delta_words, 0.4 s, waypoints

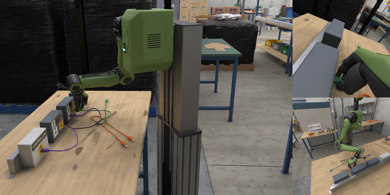R -397 596 1448, -18 98 4, 26 1 97, 8, tips 12 35 124, 24 59 125, 5 58 125, -10 40 61. Base. Camera 645, -1 35 94, 100 2 0

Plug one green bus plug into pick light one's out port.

R left 23 up 3 near 5 tipnear 1 tipleft 1 close 8t506526489i497486494m500486494r500501497 B500500499
